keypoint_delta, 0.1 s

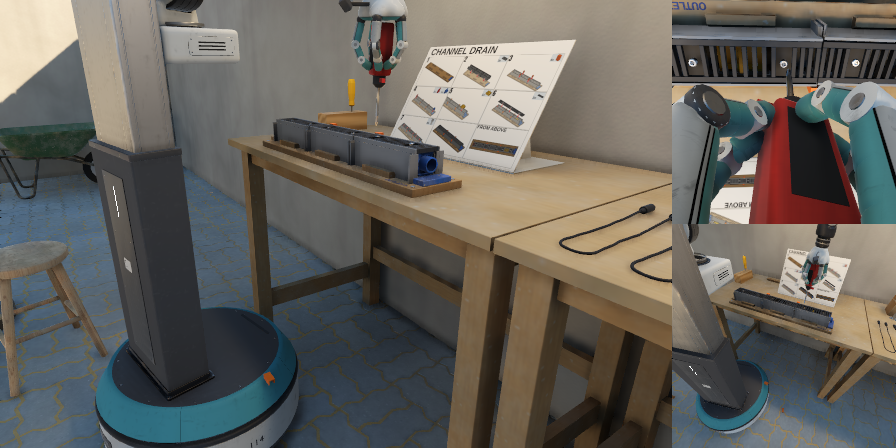R 100 -1 1039, 0 100 7, 34 -6 94, 40, tips 0 -22 145, 26 -9 145, 22 25 147, -14 25 146, -15 -13 142. Base. Camera 1100, 0 34 94, 100 1 0

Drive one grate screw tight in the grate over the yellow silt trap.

R498501503510499511499501482t501511494i472513482m476468476r524482483l505514495 B500500500
